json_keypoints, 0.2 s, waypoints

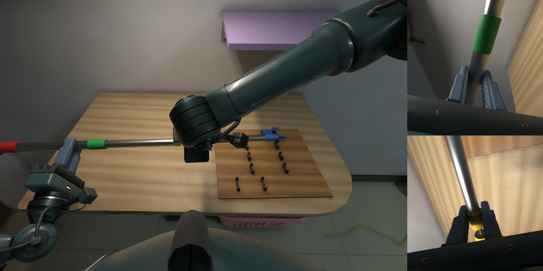R 432 -2 177, 57 1 -82, -82 0 -57, 20. L 429 302 179, 98 1 17, 17 1 -98, 21. Base. Head -3 46. Camera 110 -4 529, 70 -4 -72, -5 -100 0
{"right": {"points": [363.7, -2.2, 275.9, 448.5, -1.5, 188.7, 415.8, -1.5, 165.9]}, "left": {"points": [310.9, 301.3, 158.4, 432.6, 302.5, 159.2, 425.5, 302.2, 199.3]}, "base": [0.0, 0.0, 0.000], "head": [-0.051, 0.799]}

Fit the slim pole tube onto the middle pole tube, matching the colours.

{"right": {"points": [364.3, -0.5, 275.4, 441.0, 0.0, 182.5, 424.5, 0.0, 171.1]}, "left": {"points": [310.7, 301.4, 158.5, 430.7, 302.5, 169.5, 427.1, 302.3, 189.6]}, "base": [0.0, -0.1, 0.000]}
